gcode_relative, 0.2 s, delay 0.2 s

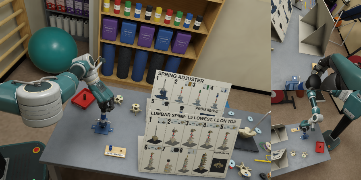R 552 -132 181, 1 2 -100, 68 -73 -1, 28, tips 13 25 124, 23 66 126, 5 69 125, -10 43 56, -22 42 51. Base. Camera 427 -709 846, 30 67 -67, 95 -27 16

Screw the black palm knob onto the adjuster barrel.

G91 G1 X0.4 Y-1.1 Z-0.7 A-0.1 B0.2 C-23.2 S12.7
